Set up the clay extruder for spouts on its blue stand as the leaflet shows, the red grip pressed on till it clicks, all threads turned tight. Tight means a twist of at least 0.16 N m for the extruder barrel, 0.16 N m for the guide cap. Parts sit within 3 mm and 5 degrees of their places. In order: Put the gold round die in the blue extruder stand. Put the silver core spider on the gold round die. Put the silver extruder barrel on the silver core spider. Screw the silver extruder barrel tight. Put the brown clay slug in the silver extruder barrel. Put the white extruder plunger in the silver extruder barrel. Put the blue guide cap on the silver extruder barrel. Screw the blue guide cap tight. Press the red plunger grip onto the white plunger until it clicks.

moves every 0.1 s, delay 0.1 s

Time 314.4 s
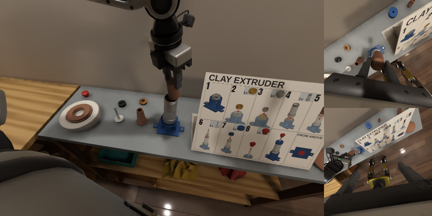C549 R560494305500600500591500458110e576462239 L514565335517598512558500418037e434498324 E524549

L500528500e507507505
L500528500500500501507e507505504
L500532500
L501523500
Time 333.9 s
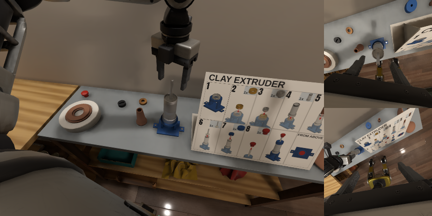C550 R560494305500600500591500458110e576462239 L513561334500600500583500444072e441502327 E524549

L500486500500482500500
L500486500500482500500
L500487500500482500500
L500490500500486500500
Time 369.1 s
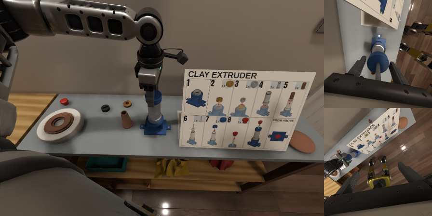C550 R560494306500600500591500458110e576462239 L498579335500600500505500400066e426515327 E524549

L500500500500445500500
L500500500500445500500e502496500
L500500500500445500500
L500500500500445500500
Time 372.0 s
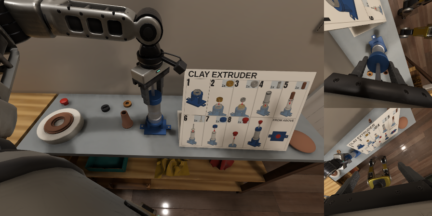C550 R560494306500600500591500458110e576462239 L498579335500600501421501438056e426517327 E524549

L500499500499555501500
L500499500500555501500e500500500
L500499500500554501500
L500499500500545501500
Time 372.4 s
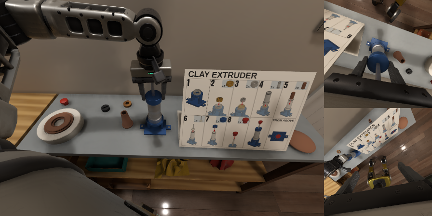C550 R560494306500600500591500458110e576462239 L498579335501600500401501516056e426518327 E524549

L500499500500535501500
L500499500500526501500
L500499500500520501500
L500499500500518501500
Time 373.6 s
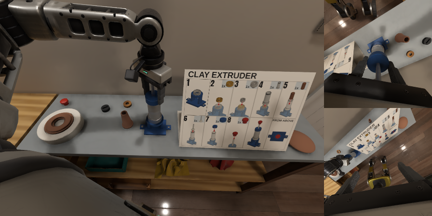C550 R560494306500600500591500458110e576462239 L498579335500600500427500568056e426519328 E524549

hold
L500500500500499500511
hold
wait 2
L500490500
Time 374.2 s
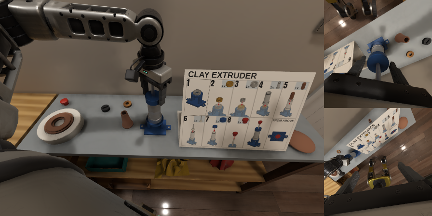C550 R560494306500600500591500458110e576462239 L498579335500600500427500568067e426519328 E524549

L499480500
L494480499500498500500
L488487499499496500500
L475494498499492500500
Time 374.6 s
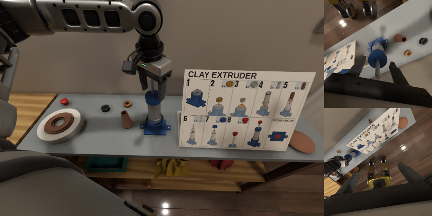C550 R560494306500600500591500458110e576462239 L496573335500600500425500566067e423517326 E524549

L463498496500488500500
L452502495500484500500
L446505495500481500489
L443507496500479500500
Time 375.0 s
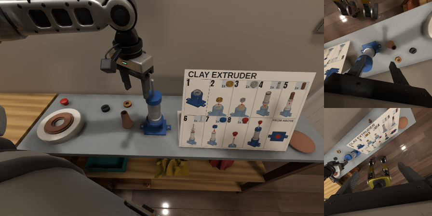C550 R560494306500600500591500458110e576462239 L479572333501600500413501550067e405521315 E524549

L442508499500479501500
L442510502499479501500
L444512505499479501500
L444514509500478501500
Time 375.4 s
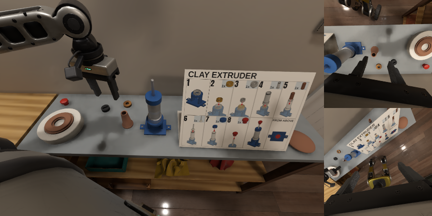C550 R560494306500600500591500458110e576462239 L453576334501600500402501520056e389528296 E524549

L445515512500478501500
L447517516500479500500e490510472
L449518520500479500500e494509481
L450519523500480500500e497506489
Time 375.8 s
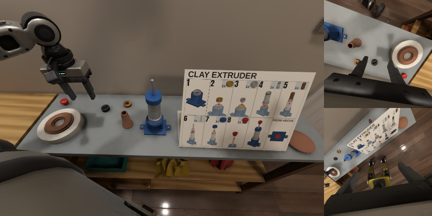C550 R560494306500600500591500458110e576462239 L430583340501600499401501487056e384532283 E524549

L450520525500481501500
L452520527500481501500
L453520529501482501500
L454520531501483501500
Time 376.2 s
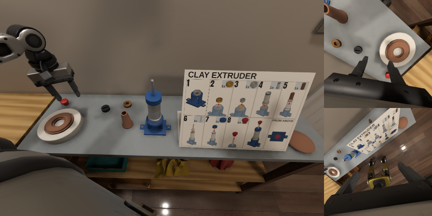C550 R560494306500600500591500458110e576462239 L408592351501600499409500459056e384532284 E524549

L455520532500483501500
L458522532500484500500
L461525531501485500500
L468528526501486501500
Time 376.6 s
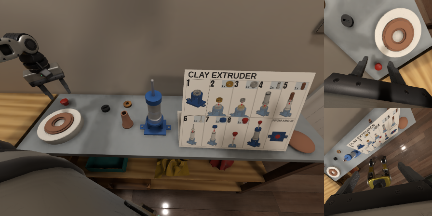C550 R560494306500600500591500458110e576462239 L389602364501600498422500437056e390530297 E524549

L477529520501489501500
L488526513501493501500
L496520507501496501500
L500511503
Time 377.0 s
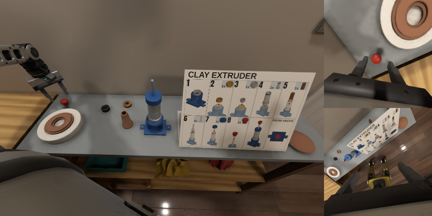C550 R560494306500600500591500458110e576462239 L380613371501600499432500426056e397533307 E524549

L501504501501499500500
hold
L500500500500500500500
hold
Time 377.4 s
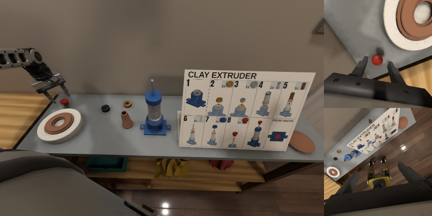C550 R560494306500600500591500458110e576462239 L380615371500600500433500425056e397533307 E524549

hold
L499507502
L498514503
L498518503
L499517502
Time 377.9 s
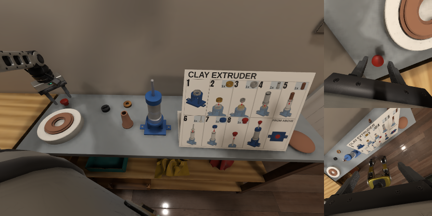C550 R560494306500600500591500458110e576462239 L379620372500600500433500425056e400536310 E524549

L500513501
L500508500
hold
L500501500
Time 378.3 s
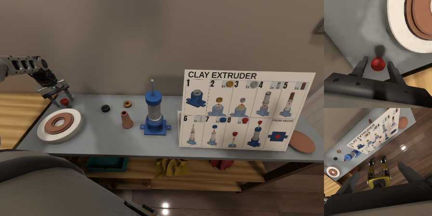C550 R560494306500600500591500458110e576462239 L379624372500600500433500425056e402538311 E524549

L500500500500500500460
L500500500500500500460
L500500500500500500460
L500500500500500500490
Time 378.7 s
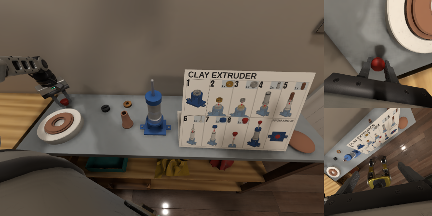C550 R560494306500600500591500458110e576462239 L379624372500600500433500425034e402538312 E524549

L500500500500500500490
L500500500500500500490
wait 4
L500493500
L503486500e494487495
L514487499
L527492498500499500500
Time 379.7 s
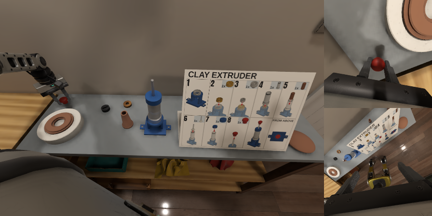C550 R560494305500600500591500458110e576462239 L382620372500600500433500425034e400534310 E524549

L539493498
L548492497
L553491496
L555490496
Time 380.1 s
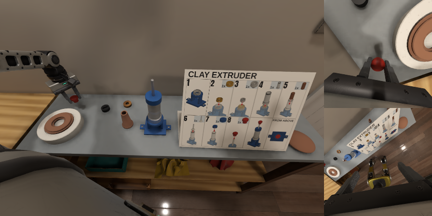C550 R560494306500600500591500458110e576462239 L401616371500600500434500425034e396531306 E524549

L557486494
L558483492e502494504
L557479490e504493505
Re501499499 L555475489e505492506
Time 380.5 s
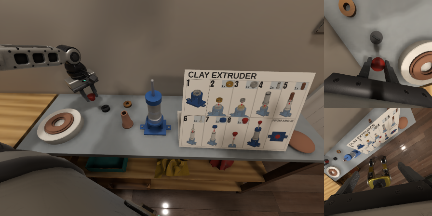C550 R560495306500600500591500458110e576462239 L426610367500600500434500425034e397529307 E524549

L552471487e506493506
L550468484e506490506
L547465482
L546463482
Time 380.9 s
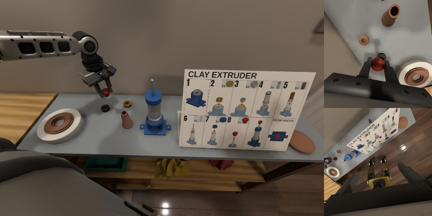C550 R560494305500600500591500458110e576462239 L446597362500600500434500425034e399525309 E524549

L545462481
L544462480
L543461479
L543461479e520480514
